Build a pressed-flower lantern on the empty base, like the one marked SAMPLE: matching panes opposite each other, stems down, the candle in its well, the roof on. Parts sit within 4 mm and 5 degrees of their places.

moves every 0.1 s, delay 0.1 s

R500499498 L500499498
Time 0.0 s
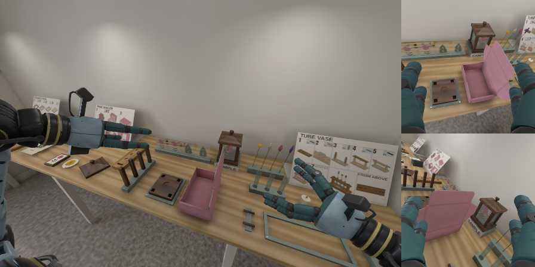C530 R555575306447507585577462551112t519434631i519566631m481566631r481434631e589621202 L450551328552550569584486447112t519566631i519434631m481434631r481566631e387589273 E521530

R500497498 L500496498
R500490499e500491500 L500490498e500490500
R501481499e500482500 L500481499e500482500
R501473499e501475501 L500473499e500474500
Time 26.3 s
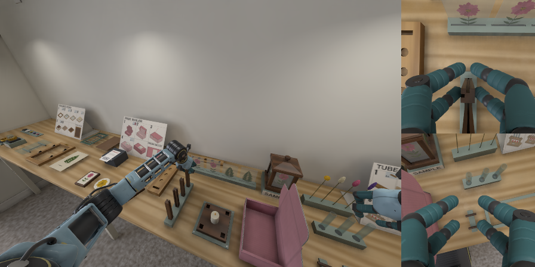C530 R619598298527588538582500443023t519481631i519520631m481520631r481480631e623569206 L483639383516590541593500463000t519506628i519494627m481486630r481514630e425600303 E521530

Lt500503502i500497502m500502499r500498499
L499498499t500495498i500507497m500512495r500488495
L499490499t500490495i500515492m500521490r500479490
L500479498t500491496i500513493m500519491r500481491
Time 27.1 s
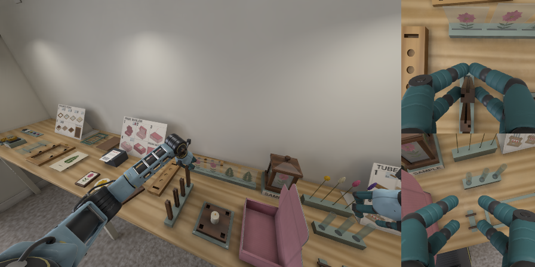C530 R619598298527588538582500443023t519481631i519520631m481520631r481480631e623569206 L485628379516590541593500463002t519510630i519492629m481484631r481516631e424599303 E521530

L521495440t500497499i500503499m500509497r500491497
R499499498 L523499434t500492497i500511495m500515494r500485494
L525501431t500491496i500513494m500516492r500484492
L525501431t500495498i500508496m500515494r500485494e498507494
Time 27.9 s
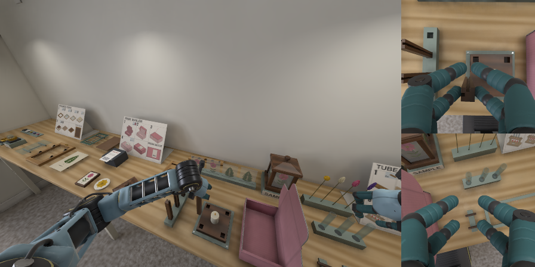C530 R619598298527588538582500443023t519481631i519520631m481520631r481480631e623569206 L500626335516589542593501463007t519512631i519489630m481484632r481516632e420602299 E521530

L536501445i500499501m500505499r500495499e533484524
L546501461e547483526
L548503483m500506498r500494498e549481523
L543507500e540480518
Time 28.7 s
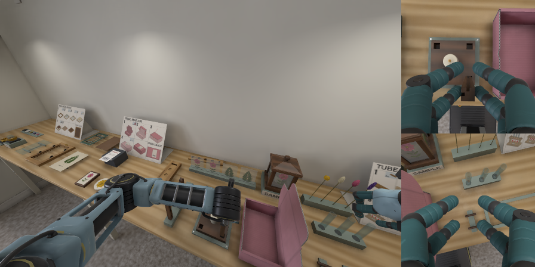C530 R619598298527588538582500443023t519481631i519520631m481520631r481480631e623569206 L524632318516590541593501463010t519513631i519487631m481485632r481515632e441591311 E521530

hold
Lm500509496r500491496
hold
hold
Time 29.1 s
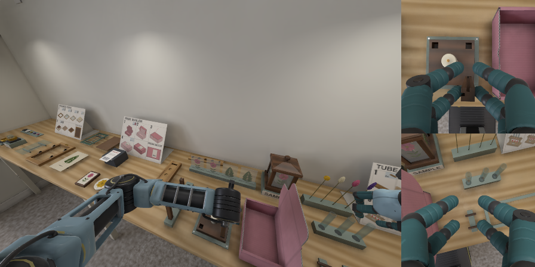C530 R619598298527588538582500443023t519481631i519520631m481520631r481480631e623569206 L524632318516590541593500463010t519513631i519487631m481485632r481515632e441592311 E521530

Lm500510496r500490496
hold
L498499500r500489496
Lm500511496
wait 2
L500502501499499500500m500512496r500488495
L501504502498498501500
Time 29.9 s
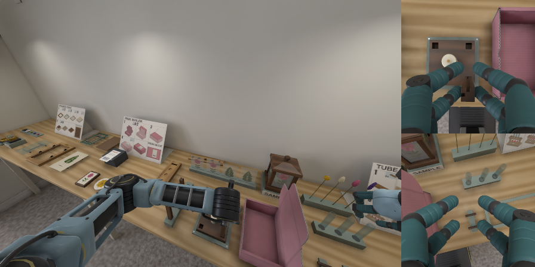C530 R619598298527588538582500443023t519481631i519520631m481520631r481480631e623569206 L524632318516590541593500463010t519513631i519487631m481485631r481515632e441592311 E521530

L501508502m500513495r500487495
L500511500499499500500
L499515499r500487495
L498515499m500514495
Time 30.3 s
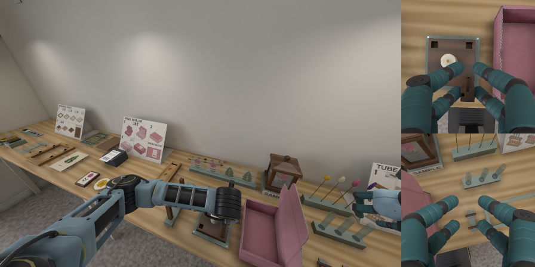C530 R619598298527588538582500443023t519481631i519520631m481520631r481480631e623569206 L525636319514591539594500465010t519513631i519487631m481485632r481514631e441593310 E521530

L498511499r500486495
hold
Lm500515494r500486494
Lr500485494
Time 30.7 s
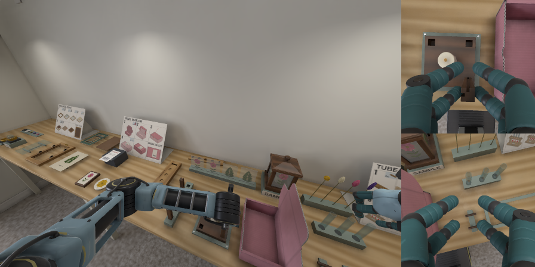C530 R619598298527588538582500443023t519481631i519520631m481520631r481480631e623569206 L525639319515591539594500465010t519513631i519487631m481486632r481514631e441594310 E521530

hold
Lt500506500i500494500m500509495r500491495
Lt500507500i500493500m500507495r500493495
Lm500506495r500494495
Lm500505496r500495496
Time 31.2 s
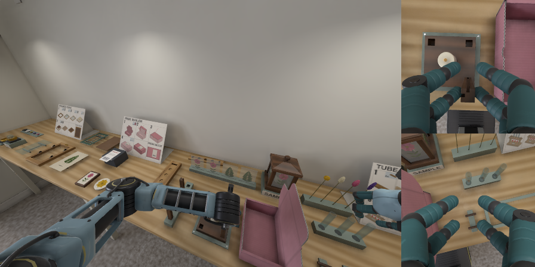C530 R619598298527588538582500443023t519481631i519520631m481520631r481480631e623569206 L525639319515591539594500465022t519519631i519481632m481485630r481515630e441594310 E521530

Lm500504497r500496497
Lr500497498
L499497500t500504499i500496499m500499499r500502499
L499489500t500504500m500497500r500503500
L498479500m500495501r500504501
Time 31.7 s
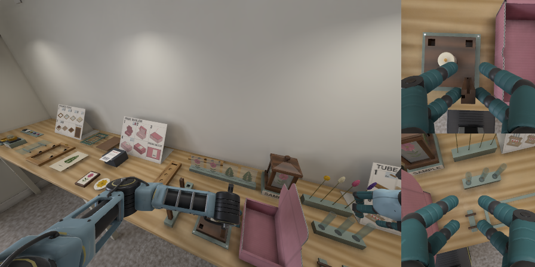C530 R619598298527588538582500443023t519481631i519520631m481520631r481480631e623569206 L525638319515591539594500465029t519523631i519478631m481484628r481517628e441594310 E521530

L491469504i500498500m500494502r500505502
L481466510m500494502r500506502
L464475520
L450488529m500497501
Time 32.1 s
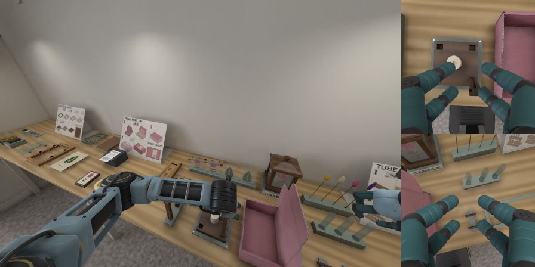C530 R619598298527588538582500443023t519481631i519520631m481520631r481480631e622569206 L519627323515591539594500465031t519524631i519476631m481478630r481523630e435589312 E521530

L440497534501501500500
L437500536
L437500536
L438500536
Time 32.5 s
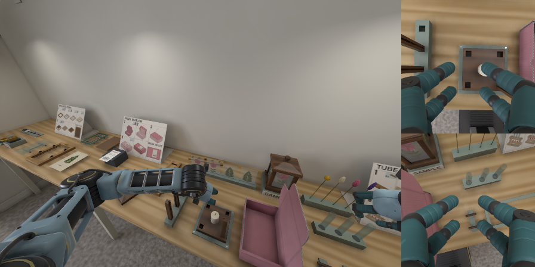C530 R619598298527588538582500443023t519481631i519520631m481520631r481480631e623569206 L500627334516590540593499464032t519524631i519476631m481476631r481524631e418585308 E521530

L439500535501501501500
L441501534
L450505529
L461511522501500500500
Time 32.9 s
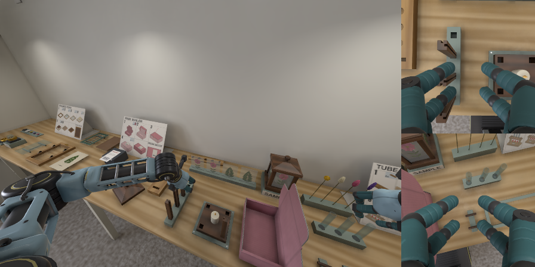C530 R619598298527588538582500443023t519481631i519520631m481520631r481480631e623569206 L477628349516590540593500463032t519524631i519476631m481476631r481524631e397576297 E521530

L476519513
L487525506
L496526501
L499523500
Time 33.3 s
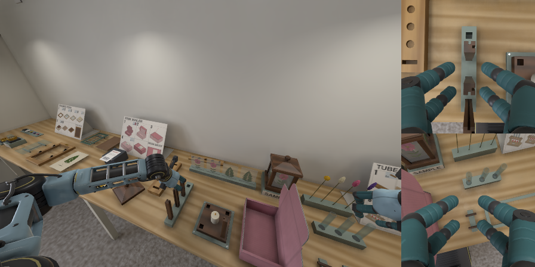C530 R619598298527588538582500443023t519481631i519520631m481520631r481480631e623569206 L470636353516590541593500463032t519524631i519476631m481476631r481524631e395576294 E521530

L500514499
hold
hold
hold
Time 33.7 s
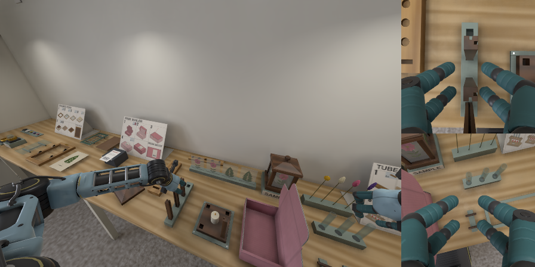C530 R619598298527588538582500443023t519481631i519520631m481520631r481480631e623569206 L471640353516590541593500463032t519524631i519476631m481476631r481524631e395577294 E521530

hold
hold
L500500499
L501499499
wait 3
L501500499
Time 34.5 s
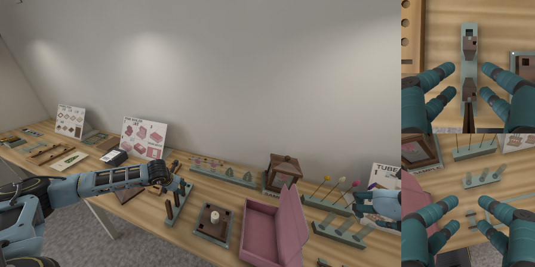C530 R619598298527588538582500443023t519481631i519520631m481520631r481480631e623569206 L471639353516590541593500463032t519524631i519476631m481476631r481524631e395577294 E521530

Lt500494500i500505500m500506500r500495500
L501500499t500496499i500504499m500504499r500497499
Lt500487496i500518494m500518494r500482494
L500500499t500495500i500504500m500504500r500496500
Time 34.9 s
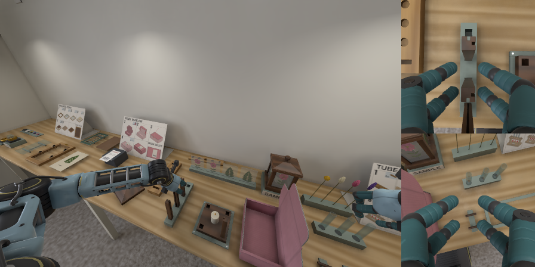C530 R619598298527588538582500443023t519481631i519520631m481520631r481480631e623569206 L471640353516590541593500463018t519517630i519483629m481483630r481518629e396577295 E521530

Li500501502m500502502r500499502
Lt500499502i500499503m500496502r500505502
Li500502501
Lt500492496i500512495m500514495r500487495
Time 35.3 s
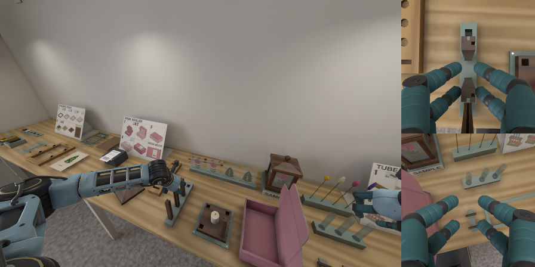C530 R619598298527588538582500443023t519481631i519520631m481520631r481480631e623569206 L471640353516590541593500463012t519513631i519485631m481482631r481519631e396577295 E521530

Lt500483491i500526486m500530486r500470486
Lt500501501i500499501m500500501r500500501
Lt500498500i500504499m500510496r500491497
Lt500503502i500497502m500503499r500498500
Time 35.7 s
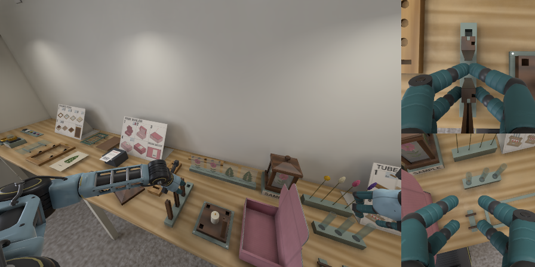C530 R619598298527588538582500443023t519481631i519520631m481520631r481480631e623569206 L471640353516590541593500463000t519508629i519493628m481486631r481516631e396577295 E521530

L500498499t500496498i500507497m500512495r500488495
L500489499t500505502i500494503m500502501r500496501
L500478499
L503469499500502500500r500495501
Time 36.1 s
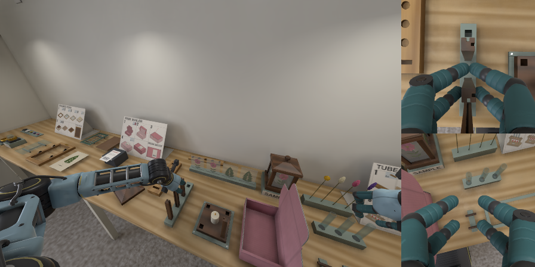C530 R619598298527588538582500443023t519481631i519520631m481520631r481480631e623569206 L472636353516590541593500463004t519511630i519491630m481485632r481516632e395576295 E521530

L510467498500506500500
L524475497500516500500i500498500m500505499r500494499
L538486496500526500500r500494498
L547494495499532500500m500506498
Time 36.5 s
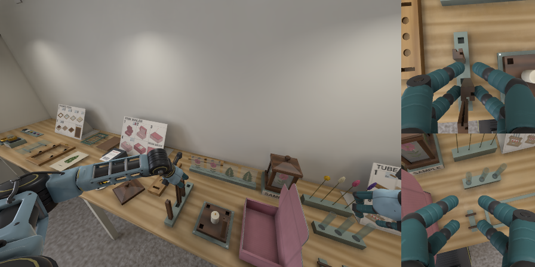C530 R619598298527588538582500443023t519481631i519520631m481520631r481480631e623569206 L479627352523590538585501448009t519513631i519488631m481484633r481515633e398576298 E521530

L551498494500535500500m500507497r500494497
L552499493500536500500r500493497
L552499492500536499500m500508497r500493497
L551499492500536499500m500508497
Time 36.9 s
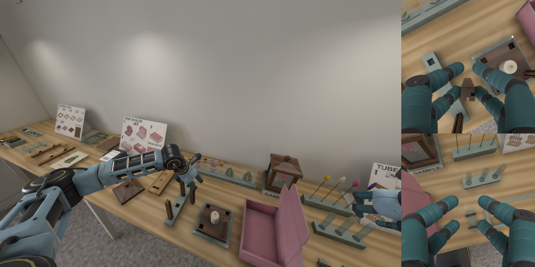C530 R619598298527588538582500443023t519481631i519520631m481520631r481480631e623569206 L498627349536590523554500416009t519513631i519487631m481485632r481515632e408580305 E521530

L550499492500535499500r500492497
L549499492500535499500m500509496
L549499491500535500500r500492496
L547500489501535500500m500510496r500491496
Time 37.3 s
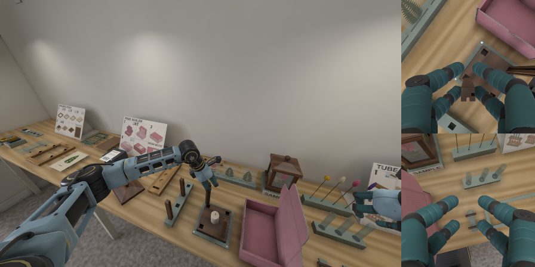C530 R619598298527588538582500443023t519481631i519520631m481520631r481480631e623569206 L517627346543590505512500401009t519513631i519487631m481485631r481515632e424583311 E521530

L546500485501535499500
L540502481500533499500r500490496
L532505480500529499500m500510496
L520511484501519500500m500511496
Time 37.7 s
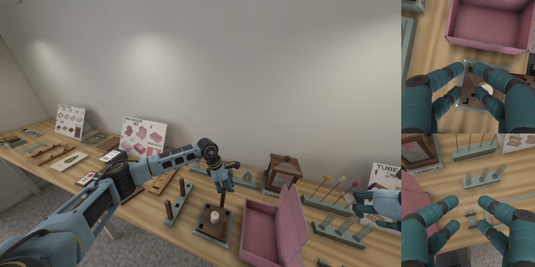C530 R619598298527588538582500443023t519481631i519520631m481520631r481480631e623569205 L532628340542590487470499405009t519513631i519487631m481485631r481515631e439583314 E521530

L510515490r500489496
L503512496m500512496
hold
Lr500488496
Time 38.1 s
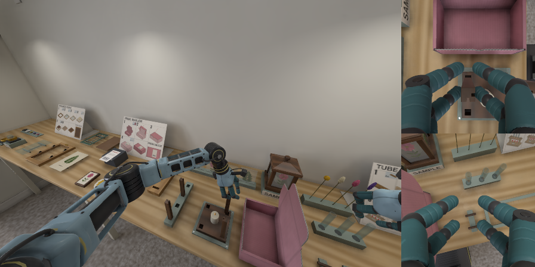C530 R619598298527588538582500443023t519481631i519520631m481520631r481480631e623569205 L535632337540590484463500407009t519513631i519487631m481485631r481515631e443585314 E521530

Lm500513496
Lr500487495
Lm500513495
hold
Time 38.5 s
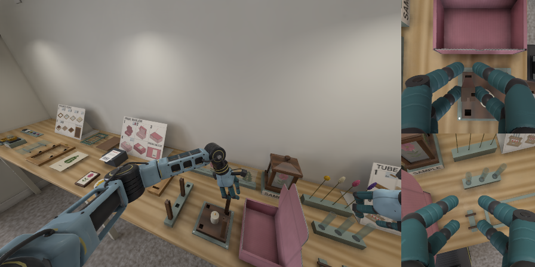C530 R619598298527588538582500443023t519481631i519520631m481520631r481480631e623569205 L535632338540590484463500407009t519513631i519487631m481486632r481515632e443585314 E521530

L498500499m500514495r500486495
Lm500514494
Lr500485494
L498499499
Lm500514494
Lm500515494r500484494
hold
L500500499
L502500498499501499500m500515493r500483493
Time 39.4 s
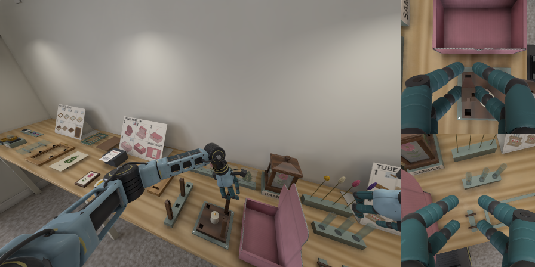C530 R619598298527588538582500443023t519481631i519520631m481520631r481480631e623569206 L535632337540590484463500407009t519513631i519487631m481486632r481515632e443585314 E521530

L503502498
L503504498m500516493
L501507498500501500500r500482493
L500510499m500516493r500482492
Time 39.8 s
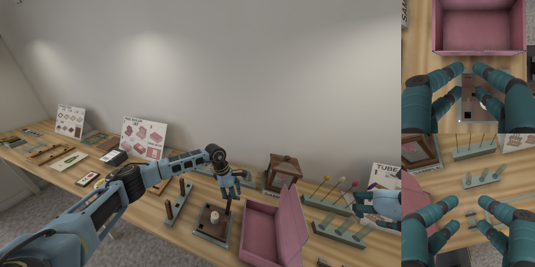C530 R619598298527588538582500443023t519481631i519520631m481520631r481480631e623569205 L536633337541590483462500407009t519513631i519487631m481486631r481515632e444586314 E521530

L499512499
L499513499m500517493r500481492
L498511499
Lm500517492
